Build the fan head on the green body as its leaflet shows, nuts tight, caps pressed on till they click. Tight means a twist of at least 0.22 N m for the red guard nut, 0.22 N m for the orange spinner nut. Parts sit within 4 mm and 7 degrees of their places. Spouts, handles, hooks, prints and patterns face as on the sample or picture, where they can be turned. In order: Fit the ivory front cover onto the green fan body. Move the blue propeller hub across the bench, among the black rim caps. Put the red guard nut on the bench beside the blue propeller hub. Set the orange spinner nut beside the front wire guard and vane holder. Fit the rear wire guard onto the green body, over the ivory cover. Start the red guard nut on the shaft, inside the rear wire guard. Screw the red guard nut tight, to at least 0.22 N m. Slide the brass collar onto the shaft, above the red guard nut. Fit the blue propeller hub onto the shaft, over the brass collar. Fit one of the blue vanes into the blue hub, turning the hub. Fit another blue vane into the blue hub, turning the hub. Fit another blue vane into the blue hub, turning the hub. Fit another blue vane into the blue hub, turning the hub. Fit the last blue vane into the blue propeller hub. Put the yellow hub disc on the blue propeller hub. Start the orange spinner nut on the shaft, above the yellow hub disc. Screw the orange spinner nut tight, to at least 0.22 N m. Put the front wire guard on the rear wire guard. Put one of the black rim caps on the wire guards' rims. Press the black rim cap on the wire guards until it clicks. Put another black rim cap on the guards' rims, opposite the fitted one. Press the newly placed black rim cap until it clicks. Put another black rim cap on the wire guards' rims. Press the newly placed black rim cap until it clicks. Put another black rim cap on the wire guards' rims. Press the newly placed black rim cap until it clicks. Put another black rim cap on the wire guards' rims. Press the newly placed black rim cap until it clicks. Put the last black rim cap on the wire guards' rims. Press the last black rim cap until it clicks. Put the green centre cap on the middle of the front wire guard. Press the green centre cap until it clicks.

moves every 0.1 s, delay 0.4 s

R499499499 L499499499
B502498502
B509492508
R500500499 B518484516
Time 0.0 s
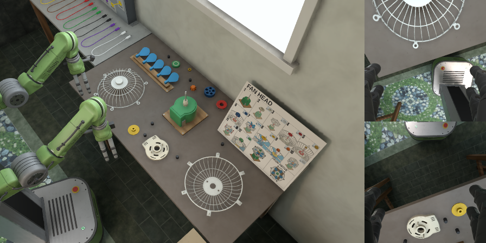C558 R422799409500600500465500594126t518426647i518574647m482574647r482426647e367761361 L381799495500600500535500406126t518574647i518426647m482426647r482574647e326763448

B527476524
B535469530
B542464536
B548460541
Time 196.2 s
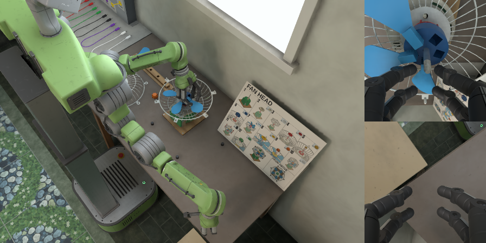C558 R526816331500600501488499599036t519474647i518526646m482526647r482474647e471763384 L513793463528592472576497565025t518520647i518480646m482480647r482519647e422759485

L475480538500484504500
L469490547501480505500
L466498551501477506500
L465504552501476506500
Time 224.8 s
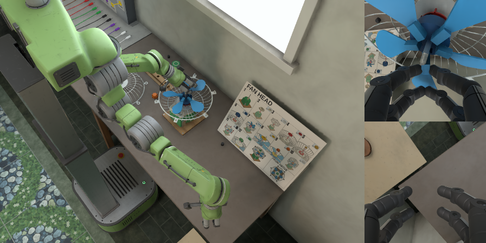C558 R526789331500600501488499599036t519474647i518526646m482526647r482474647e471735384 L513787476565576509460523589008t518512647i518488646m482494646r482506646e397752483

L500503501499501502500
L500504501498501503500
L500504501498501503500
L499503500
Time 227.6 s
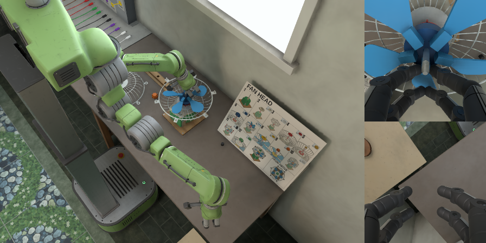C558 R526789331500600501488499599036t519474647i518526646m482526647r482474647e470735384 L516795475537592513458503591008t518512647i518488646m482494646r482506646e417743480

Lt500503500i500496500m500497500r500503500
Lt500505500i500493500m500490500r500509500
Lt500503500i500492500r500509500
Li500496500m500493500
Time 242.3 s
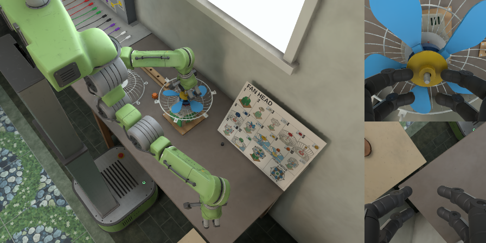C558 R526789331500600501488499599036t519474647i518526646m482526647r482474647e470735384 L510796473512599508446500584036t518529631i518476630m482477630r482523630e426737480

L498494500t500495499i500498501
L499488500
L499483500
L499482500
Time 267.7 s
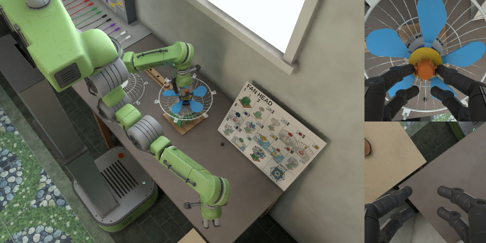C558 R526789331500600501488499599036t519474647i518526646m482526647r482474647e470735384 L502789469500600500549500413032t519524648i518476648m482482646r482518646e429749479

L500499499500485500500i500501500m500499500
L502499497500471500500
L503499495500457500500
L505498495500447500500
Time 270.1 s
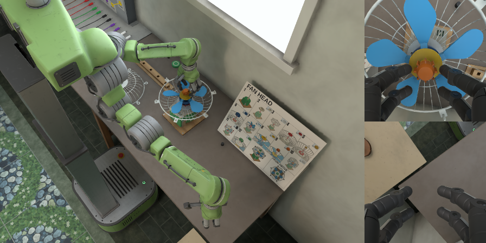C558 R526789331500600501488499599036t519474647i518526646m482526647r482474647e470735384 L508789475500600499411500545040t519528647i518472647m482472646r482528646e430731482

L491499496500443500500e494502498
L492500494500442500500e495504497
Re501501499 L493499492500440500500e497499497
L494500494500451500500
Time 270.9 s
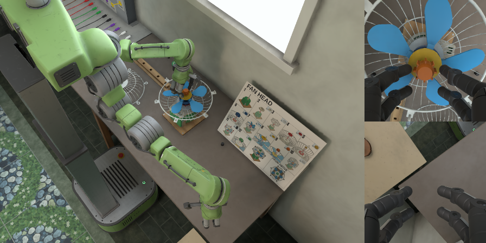C558 R526789331500600501488499599036t519474647i518526646m482526647r482474647e470736384 L502789472500600500460500408040t519528647i518472647m482472646r482528646e425729482

Lt500494500i500506500m500505501r500495501
L498499500t500489500i500511500m500511501r500490501
Lt500496499i500505499m500505499r500495499
Lt500488496i500517494m500517494r500483494
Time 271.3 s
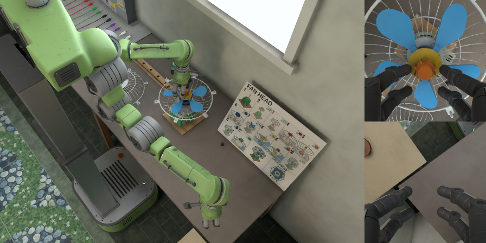C558 R526789331500600501488499599036t519474647i518526646m482526647r482474647e471736384 L502789472500600500473500404040t519528647i518472647m482472646r482528646e425729481

Lt500482492i500527488m500525489r500475489
Lt500479491i500530486m500526488r500474488
L499498501500506500500t500478490i500532484m500518490r500482490
L500498503500517500500m500516491r500484491
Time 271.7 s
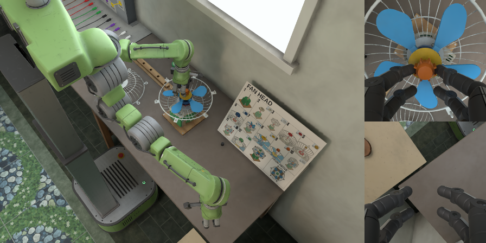C558 R526789331500600501488499599036t519474647i518526646m482526647r482474647e470736384 L502789472500600500473500404025t519520646i518479646m482483645r482518645e425729481

L501498505500532499500i500531486m500515493r500485493
Re501497499 L503498506500547499500t500485495i500522492m500506498r500493498
L505498506500556499500
L506498505500558500500t500483494i500525490m500509496r500491496
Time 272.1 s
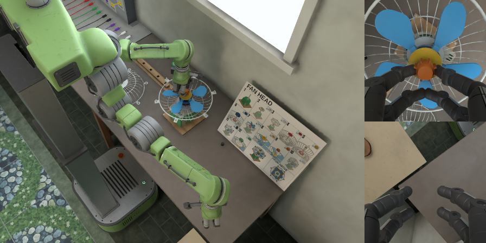C558 R526789331500600501488499599036t519474647i518526646m482526647r482474647e470736384 L502789473499600500463499407021t519518646i518481646m482495640r482506640e425729482

Re501499499 L507499503500559500500t500481493i500526489m500511495r500489495e510509500
L508499501500559500500t499480492i500528488m500512495r500488495
L508499499500559499500t499481492i500526489m500510495r500490495
L507499498500559499500t500483494i500523491m500508497r500492497
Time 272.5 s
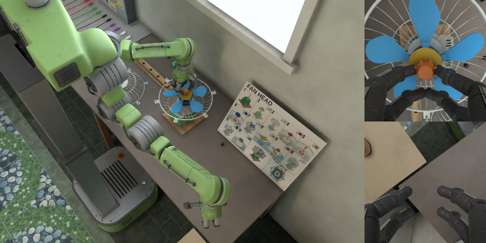C558 R526789331500600500488499599036t519474647i518526646m482526647r482474647e470735384 L504789475500600500411500455022t519518646i518481646m482494642r482506642e427732482

L506499496500559500500t500485495i500519493m500505498r500495498
L506499494500559500500t500487496i500518494m500503499r500497499
L504499493500560500500t500489496i500516495m500501500r500499500
L502499492500560500500t500490497i500512496m500498501r500502501
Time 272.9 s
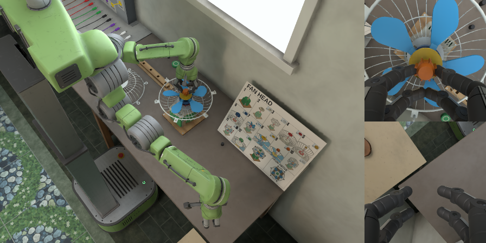C558 R526789331500600501488499599036t519474647i518526646m482526647r482474647e470735384 L508789475500600500407500536021t518518647i518481647m482495642r482506642e431735482

L501500491500559500500t500492498i500510497m500496502r500504502
L499500491499559500500t500493498i500509498m500495502r500505502
L496499491499559500500t500494498i500508498m500495502r500505502
L495500492500559500500i500507498m500496501r500504501
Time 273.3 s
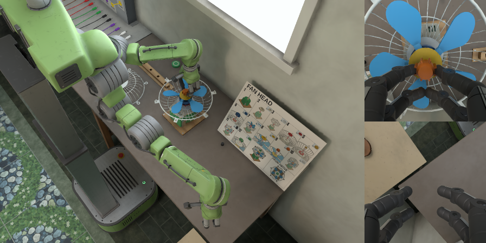C558 R526789331500600500488499599036t519474647i518526646m482526647r482474647e470735384 L510789473500600500465500594023t518519647i518481647m482493643r482507643e434737481

L493500492500559499500t500494498i500506498m500497501r500503501
L491499493500559500500t500495499
L490500495500559500500t500494498i500507498
L490500497500559500500t500493498i500508498m500501500r500499500
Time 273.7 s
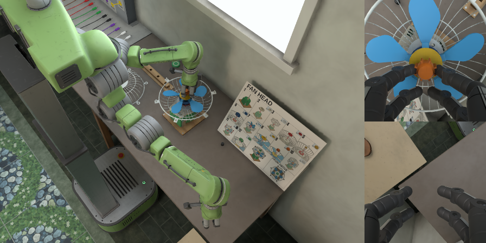C558 R526789331500600501488499599036t519474647i518526646m482526647r482474647e470735384 L510789469500600500546500589023t518519647i518480648m482488645r482513645e434739479

L489500499500559500500
L489500501500559500500
L490500503500559500500t500494498i500507498m500499500r500501500
L490500504500559500500i500506498
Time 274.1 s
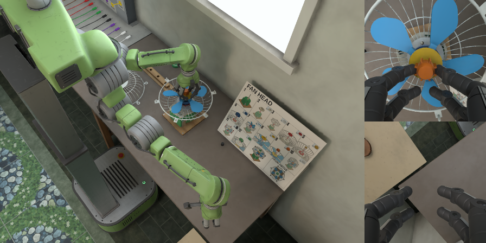C558 R526789331500600501488499599036t519474647i518526646m482526647r482474647e470735384 L507789467500600500597500525024t518520648i518480647m482486646r482514646e432743478

L491500505500554500500m500498500r500502500
L493500506500545500500r500501500
L496499504500531500500t500493498i500508497m500501499r500498499
L497499503500515500500t500491497i500511496m500505498r500495498
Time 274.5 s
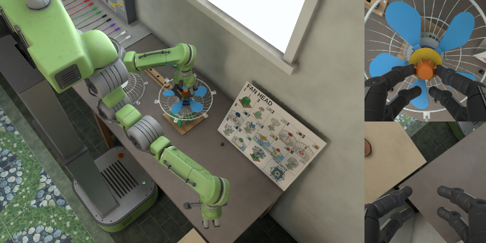C558 R526789331500600501488499599036t519474647i518526646m482526647r482474647e470735384 L504789467500600500583500444024t518520647i518480648m482486646r482514646e430747479

L498499501t500490497i500513496m500506498r500494498
Lt500491497i500510497m500503499r500498499
L499499500500500500500t500492498i500509498m500499501r500501501
Lt500493498
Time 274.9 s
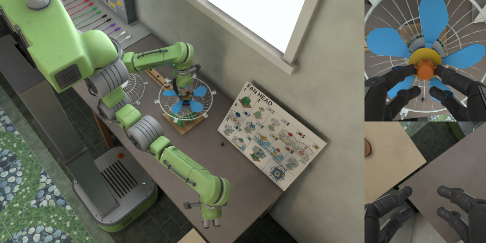C558 R526789331500600501488499599036t519474647i518526646m482526647r482474647e470735384 L502789469500600500549500413023t519519647i518480647m482487645r482513645e429750479

Lr500502501
Lt500497499i500505499r500501500
Lt500500499i500500499m500501499r500499499
Lt500501500i500499500m500500499r500500499
Lt500501500i500498500m500499500r500501500
Lt500502500i500498500m500497500r500503500
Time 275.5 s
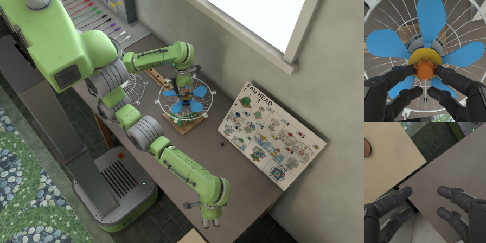C558 R526789331500600501488499599036t519474647i518526646m482526647r482474647e470735384 L502789469500600500549500413026t519521647i518479647m482489644r482511644e429749479

Lt500503500i500497500m500496500r500503500
Lt500508499i500492499m500488501r500511501
Li500493499m500487502r500513502
Lt500504500i500497500m500489502r500511502
hold
L498499500500495500500t500499500i500501500r500503501
L499500499500485500500m500498500r500502500
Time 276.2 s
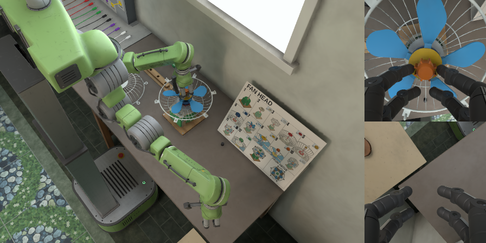C558 R526789331500600501488499599036t519474647i518526646m482526647r482474647e470735384 L502789469500600500549500413038t519527647i518473647m482481645r482519645e429749480

L501500497500471500500
L504500495500457500500
L506499495500447500500
L506499496500443500500
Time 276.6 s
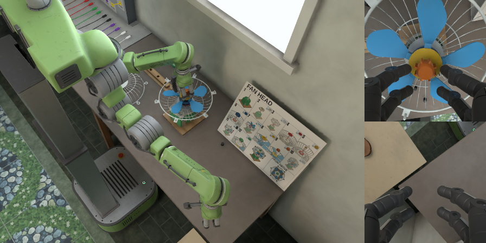C558 R526789331500600501488499599036t519474647i518526646m482526647r482474647e470735384 L502789469500600500553500415041t519529647i518472647m482473647r482527647e429749479

L507498498500443500500
L507499500500443500500
L507499502500443499500
L506499504500443499500
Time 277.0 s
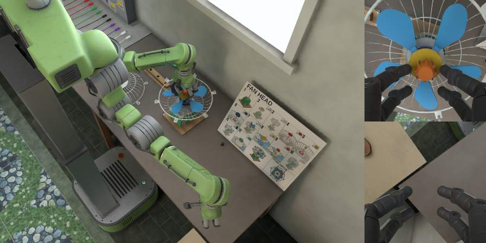C558 R526789331500600501488499599036t519474647i518526646m482526647r482474647e470735384 L505789467500600500593500463040t519528647i518472647m482472647r482528646e431745479

L505498505500442500500
L504499506500443500500e505491502
L503499507500443500500e505494502
L502499509500443500500
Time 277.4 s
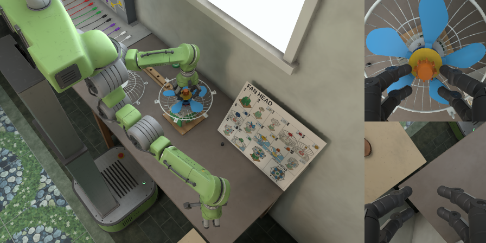C558 R526789331500600501488499599036t519474647i518526646m482526647r482474647e470735384 L508789467500600500591500542040t519528647i518472647m482472647r482528646e433740479

L500499509500442500500
L497500509500442500500
L496500508500443500500
L495499508500443500500
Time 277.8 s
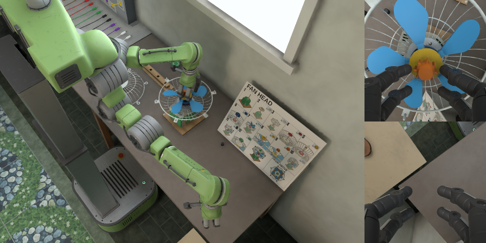C558 R526789331500600501488499599036t519474647i518526646m482526647r482474647e470734384 L510789470500600500532500595040t519528647i518472647m482472647r482528646e434737480

L493499507500443500500
L491499506500443500500
L491499504500443500500
L490499502500443500500e493497501
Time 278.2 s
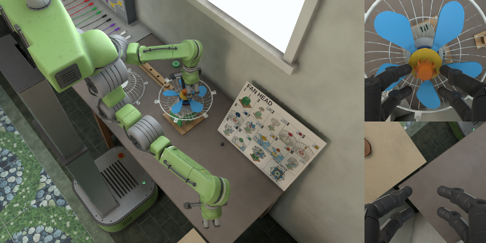C558 R526789331500600501488499599036t519474647i518526646m482526647r482474647e470734384 L510789473500600500453500588040t519528647i518472647m482472647r482528646e433734481

L490499501500443500500
L490500499500442500500
L490499497500442500500e494496498
L491499496500443500500e495500498
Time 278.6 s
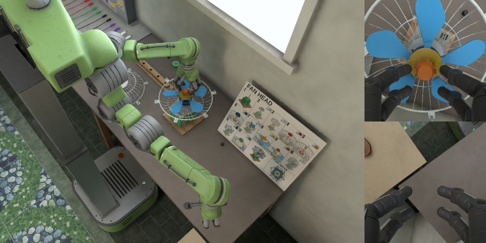C558 R526789331500600501488499599036t519474647i518526646m482526647r482474647e470734384 L507789475500600500404500526040t519528647i518472647m482472647r482528646e430731482

Re501501499 L492499494500442500500e496499497
L493500493500440500500e497500497
Re501502499 L494500494500452500500e498499497
L496500497500474500500
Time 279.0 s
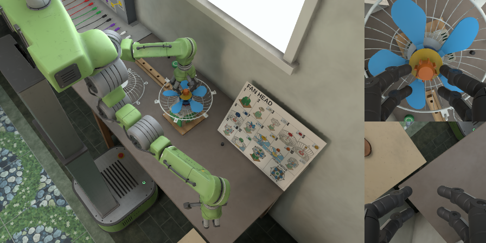C558 R526789331500600501488499599036t519474647i518526646m482526647r482474647e470734384 L504789475500600500415500447040t519528647i518472647m482472647r482528646e426730482

hold
hold
hold
Lt500494500i500506500m500505500r500495500
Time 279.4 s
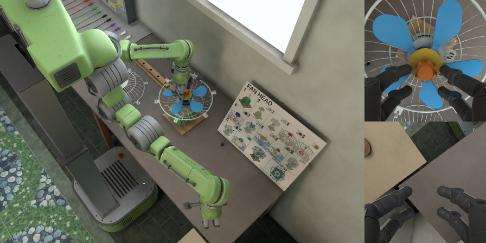C558 R526789331500600501488499599036t519474647i518526646m482526647r482474647e470735384 L502789472500600500471500404040t519528647i518472647m482472647r482528646e425730481

Lt500488500i500511500m500511500r500489500
Lt500496499i500506499m500506499r500495499
Lt500489496i500517494m500517495r500483495
Lt500482492i500527488m500525489r500475489
Lt500482493
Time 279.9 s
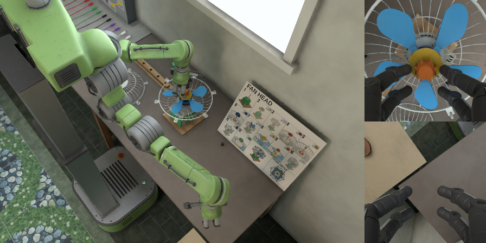C558 R526789331500600501488499599036t519474647i518526646m482526647r482474647e470735384 L502789472500600500474500404034t519525647i518475647m482475647r482525646e425730481

L499498501500506500500t500488496i500517494m500504499r500496499
L500498502500517500500i500516495
L501498504500532500500
L503498506499547500500
